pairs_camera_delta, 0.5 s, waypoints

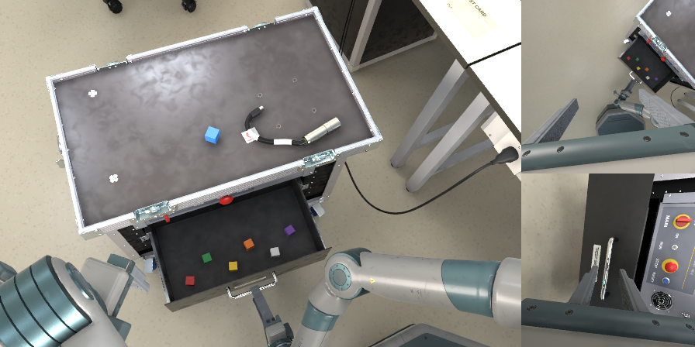R -11 350 1379, -37 -60 71, -12 -72 -68, 44. L -193 216 648, -2 39 92, 33 -86 38, 128. Camera 1485, 2 -39 -92

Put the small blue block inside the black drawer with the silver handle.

R: position x=-14 y=-43 z=-93 rotation rx=-13.2 ry=+1.1 rz=+4.8 | L: position x=+0 y=-1 z=+0 rotation rx=+0.0 ry=-0.1 rz=+0.0
